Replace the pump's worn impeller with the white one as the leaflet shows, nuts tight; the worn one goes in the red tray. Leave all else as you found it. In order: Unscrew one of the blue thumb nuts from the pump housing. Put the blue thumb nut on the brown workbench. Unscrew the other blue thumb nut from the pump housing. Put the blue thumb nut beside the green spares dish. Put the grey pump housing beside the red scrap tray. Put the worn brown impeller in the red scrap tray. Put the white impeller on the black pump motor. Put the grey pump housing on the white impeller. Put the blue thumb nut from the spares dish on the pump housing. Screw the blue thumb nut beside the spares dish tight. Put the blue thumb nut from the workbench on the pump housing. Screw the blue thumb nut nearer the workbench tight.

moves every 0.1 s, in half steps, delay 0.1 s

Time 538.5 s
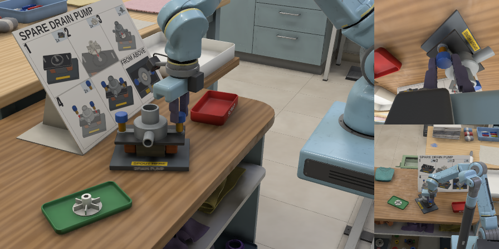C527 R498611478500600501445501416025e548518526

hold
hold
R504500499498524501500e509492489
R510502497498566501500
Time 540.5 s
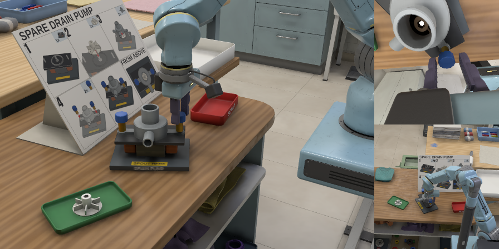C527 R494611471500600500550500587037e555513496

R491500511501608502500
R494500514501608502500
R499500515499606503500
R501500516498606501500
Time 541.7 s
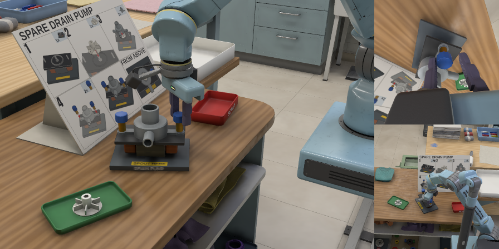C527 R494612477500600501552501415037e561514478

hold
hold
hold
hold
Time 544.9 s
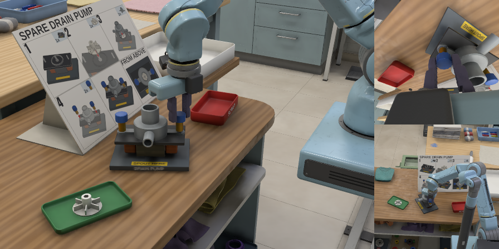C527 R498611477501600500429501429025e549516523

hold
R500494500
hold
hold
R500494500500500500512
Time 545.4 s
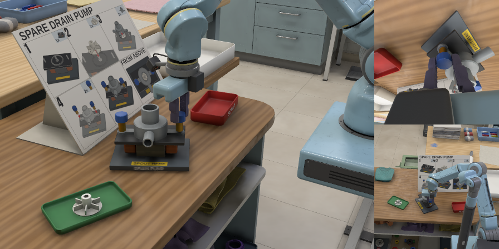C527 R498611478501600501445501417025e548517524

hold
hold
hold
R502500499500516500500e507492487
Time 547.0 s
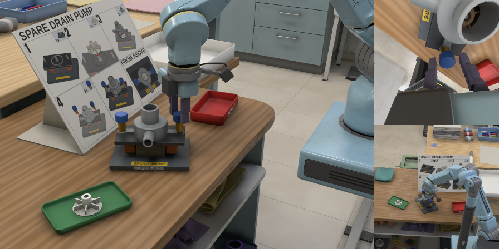C527 R498611471500600499459500591037e556511502

R485500499500606500500
R486500502500606500500
R485500507500608500500
R486500509500608500500
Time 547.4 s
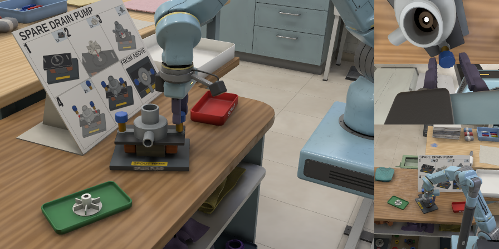C527 R495611471500600499539500592037e556512495

R488500510501608502500
R491500511501608502500
R494500514500606500500
R497500516498606501500
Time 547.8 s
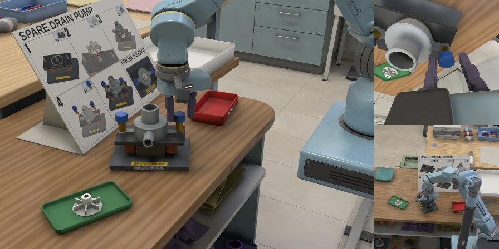C527 R493611473500600500594500534037e557513488

R500500515499608503500
R505500515501608502500
R507500515500606500500
R508500512500600500500
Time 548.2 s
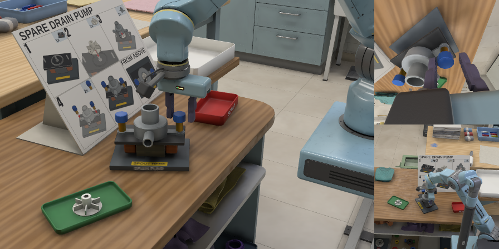C527 R493611476499600500589501454037e560514482

R510500505500578500500
R510500499501552502463
R506500500501526502500
hold
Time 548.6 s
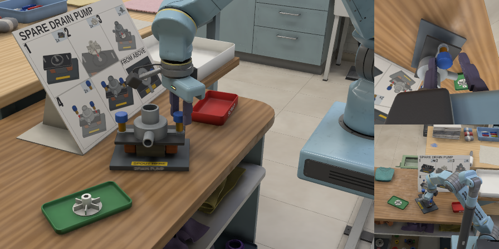C527 R494611477499600501553501415034e562515476

hold
hold
hold
R499500498499484498500
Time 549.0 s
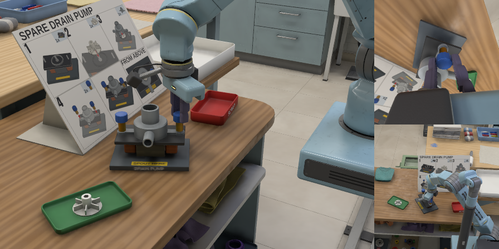C527 R495611477499600501552501414025e562515476

R496500495499446498500
R495500491499410498500
R496500489499396498500
R498500486501394497500
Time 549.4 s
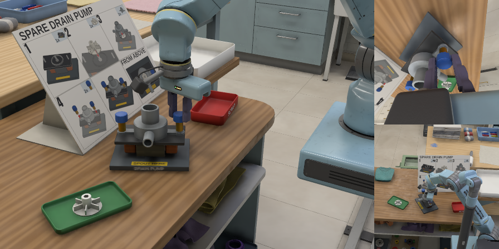C527 R494611476499600500585501447025e561514479

R500500485501396497500
R502500487501396497500
R504500486501396497500
R507500487501398497500
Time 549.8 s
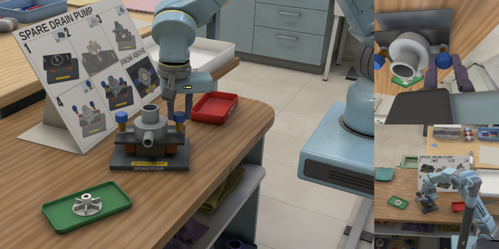C527 R493611474498600500597502524025e559513486

R509500489501396496500
R510500491501394496500
R512500492501394497500
R513500494501396497500
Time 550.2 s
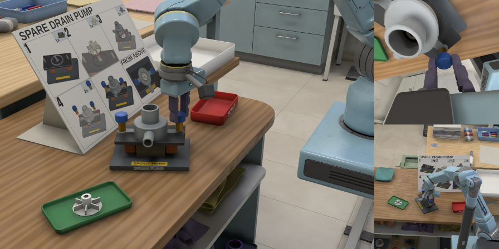C527 R494611472499600499552501586025e557512493

R513500496501396497500
R514500498501396497500
R513500502502394499500
R512500505502396499500
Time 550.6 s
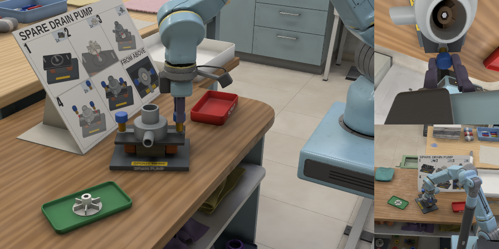C527 R497611472500600499475501597025e556511500

R511500507502396499500
R511500507502396499500
R507498510502398499500
R506498511502396499500
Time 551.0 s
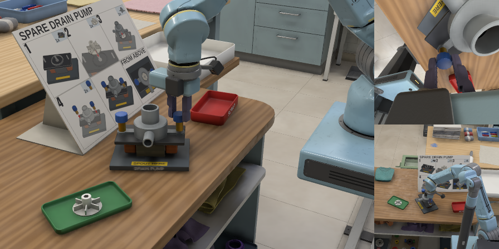C527 R499611473500600499419501559025e555512507

R504498511503398501500
R502496512501398502500
R497496511500398500500
R495496512500396500500
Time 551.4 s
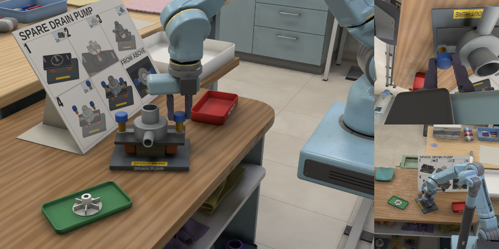C527 R499611476501600500404501474025e553513515

R493494511501396502500
R494494508501410502500
R495494504500452500500
R498494501500486500500
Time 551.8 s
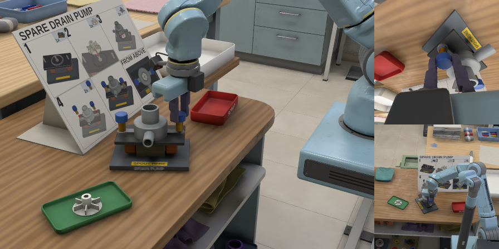C527 R498611478501600501443501418025e550516522

hold
hold
R500494500500500500512
hold
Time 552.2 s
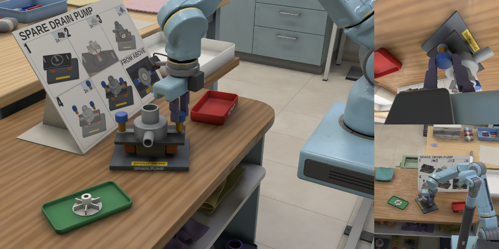C527 R498611478501600501445501416025e550516522

hold
hold
R502502499500514500500
R508504498500552500500
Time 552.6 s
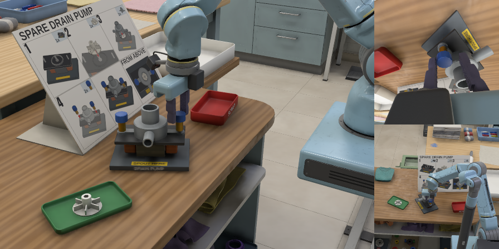C527 R498610478501600501444501417037e550516522

R513504496500588500500
R514502491500604500500
R508502487501606502500
R503502484501606502500
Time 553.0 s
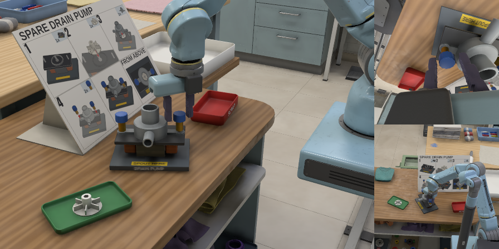C527 R500611476501600500405501468037e552513517

R499500484500608500500
R495500485500610500500
R493500485500610500500
R492500488500606500500
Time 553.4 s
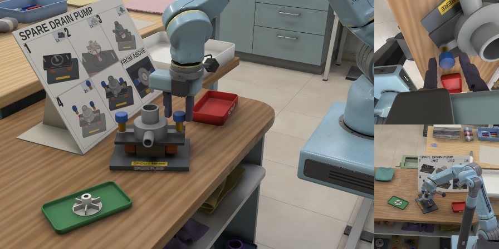C527 R500611473501600500413501549037e555511509

R488500489500608500500
R487500492500606500500
R486500494500606500500
R485500499501606502500
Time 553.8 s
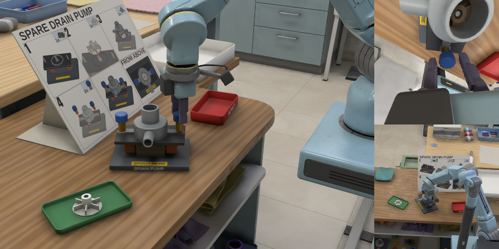C527 R497611470500600499476501597037e556511501

R484500501500608500500
R487500504500606500500
R486502509500608500500
R488500510500608500500
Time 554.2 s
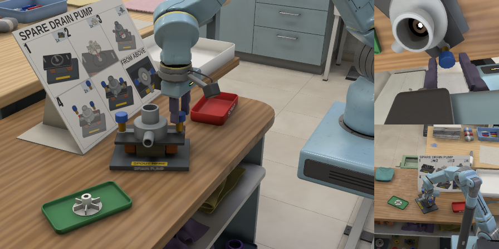C527 R494611471500600499555501583037e557512494

R492500513500606500500
R494500514501606502500
R496500514501608502500
R500500515500608500500
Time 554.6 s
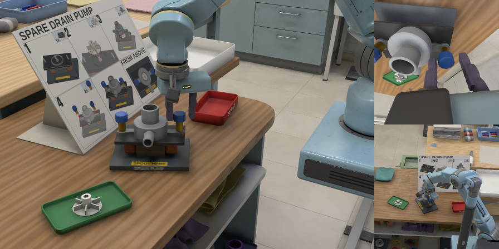C527 R492611474499600500599501516037e558513487

R503500516500606500500
R507500515501608502500
R510500512499602503500
R511500507499582503500
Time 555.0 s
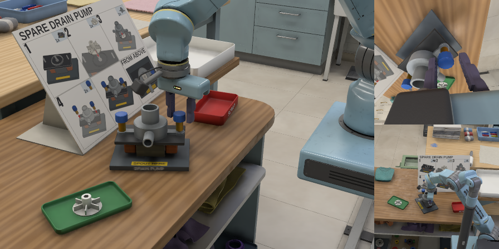C527 R493611476500600501579500439037e560514480

R509500501500556500463
R506500498500528500500
R502500499500508500500
hold
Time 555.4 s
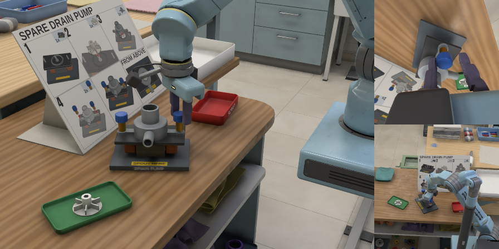C527 R494611477499600500552501415037e562515476

hold
hold
hold
hold
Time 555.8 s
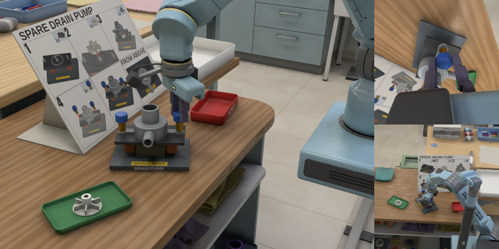C527 R495611477500600500552501415026e562515476

R499500498500490500500
R498500494500452500500
R495500491499414498500
R496500489501396497500
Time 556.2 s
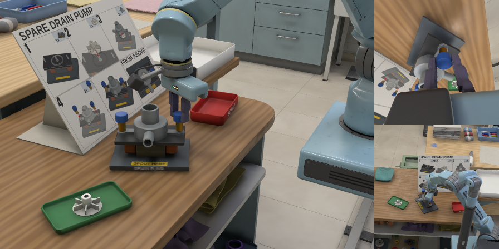C527 R494611476499600500571501430025e562514477

R498500486501394497500
R500500487501396497500
R502500487499396498500
R504500486501394497500
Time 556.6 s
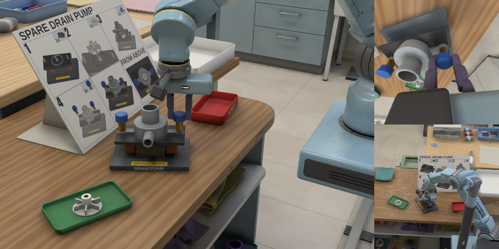C527 R493611475499600500600501492025e559513484

R507500487501396497500
R508500487501396497500
R509500489501396497500
R512500492501396497500
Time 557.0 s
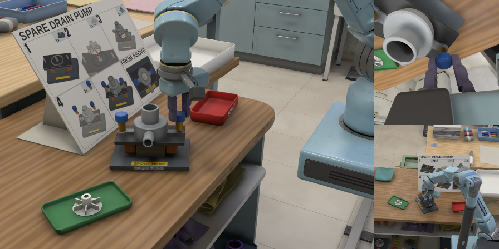C527 R494611472499600499569501572025e558512491

R513500494501396497500
R513500496503394497500
R514500498503394497500
R513500500501396497500
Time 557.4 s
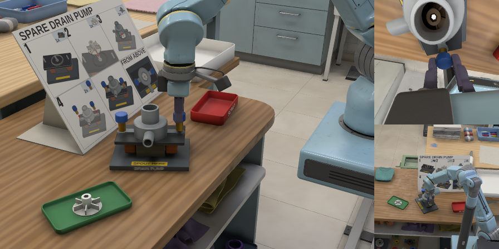C527 R496611471499600499497501600025e556511498

R511500503502396499500
R512500505502396499500
R511498507502396499500
R507498508502396499500
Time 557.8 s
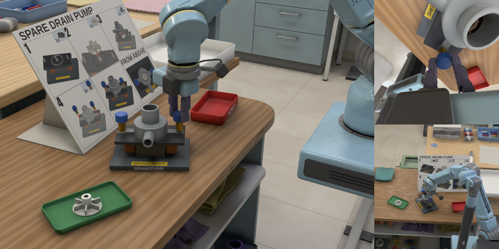C527 R498611473500600499426501568025e555511505

R506498511502396499500
R504496511502396499500
R501496510500398500500
R499496511500398500500
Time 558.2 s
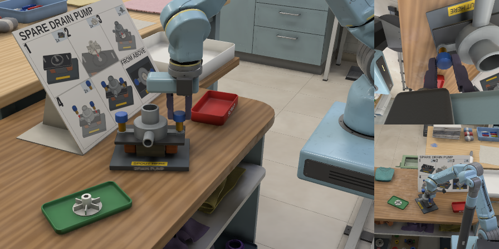C527 R499611475501600500400501495025e553512513

R497496509500396500500
R495494510500396500500
R494494508500406500500
R495494504500444500500
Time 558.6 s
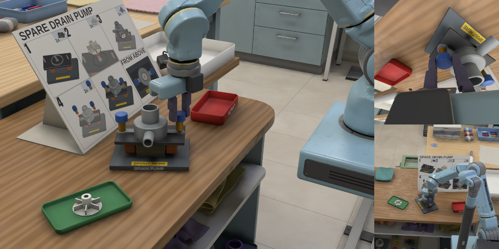C527 R498611477501600500432501426025e551515520

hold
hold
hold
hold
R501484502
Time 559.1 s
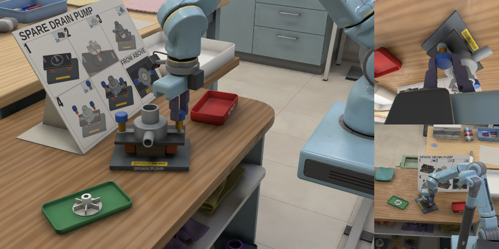C527 R498610478501600500445501416025e550516522

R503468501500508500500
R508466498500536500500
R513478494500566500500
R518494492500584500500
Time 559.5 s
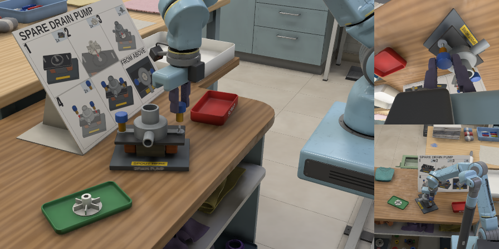C527 R499605477501600500435501424026e553513521

R522508491500592500500
R520516491500598500500
R520520491501600502500
R520524491500596500500
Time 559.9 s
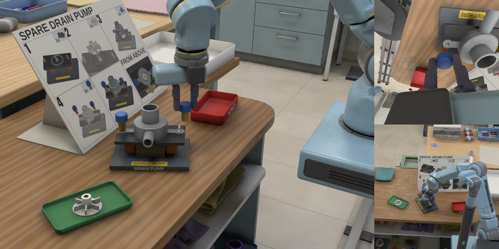C527 R503606476501600500401501483026e557509515

R520528490500596500500
R522532491500600500500
R522532491500600500500
R520536491500598500500
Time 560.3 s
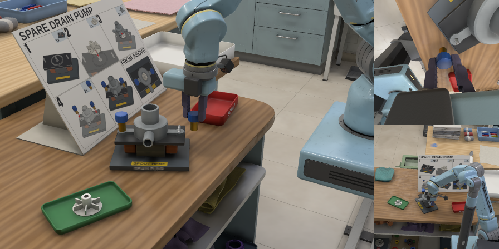C527 R507612473500600499416501555025e559508508

R520540491500596500500
R518544492500588500500
R517548493500576500500
R511544494500550500500
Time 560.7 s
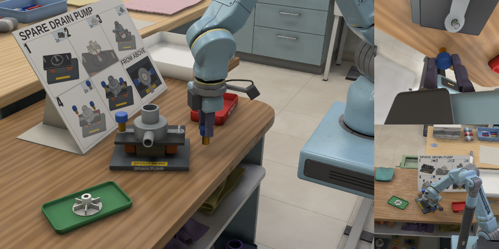C527 R512621472500600499473501596025e559509499

R506536498500522500500
R503522501
R500508500
R500504500
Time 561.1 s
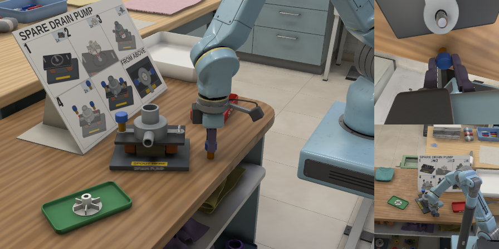C527 R513629471500600499496501600025e556512495

hold
R500504500500500500500
hold
hold
R500504500500500500515
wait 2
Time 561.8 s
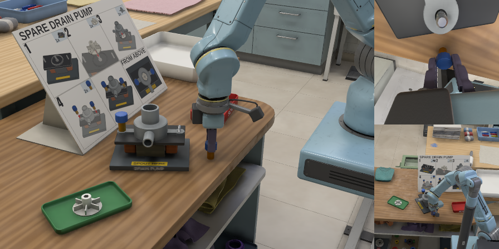C527 R513629471500600500497500600026e556512494

hold
hold
hold
R499490498
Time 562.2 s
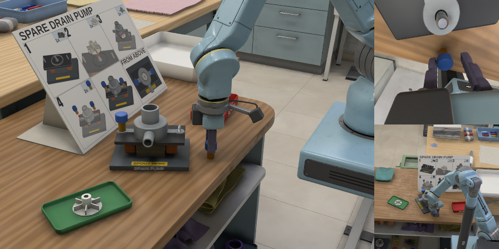C527 R513629471500600500497500600040e556513494

R501474496
R492448496500512500500
R477422501500532500500
R461418508500558500500
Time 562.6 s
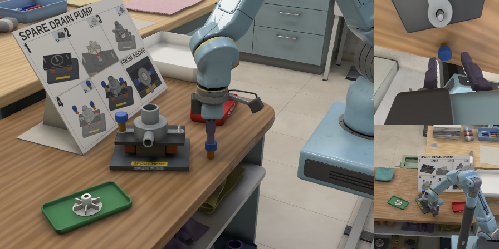C527 R513623470500600500500500600040e559510495

R445430511500582500500
R434448510500596500500
R432460511500602500500
R431470513500604500500
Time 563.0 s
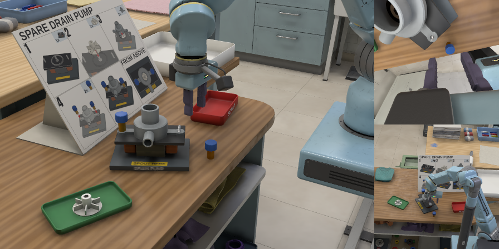C527 R502607472500600500554500584040e563507494

R433478513500600500500
R433482513501602502500
R435488512501602502500
R433492513499602503500
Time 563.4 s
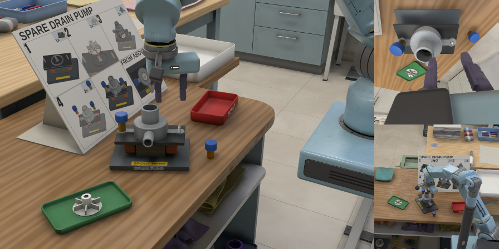C527 R485601475500600500599500511040e558513488

R431494513499604503500
R433500513501602502500e456548480
R435506512501600502500
R445514513499584503500
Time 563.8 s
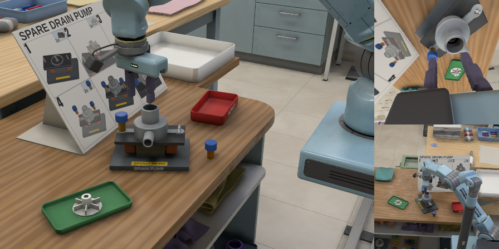C527 R470600478500600501578500437040e549523483

R463518508499558503500
R478516505501532502500
hold
R500502500500502500500
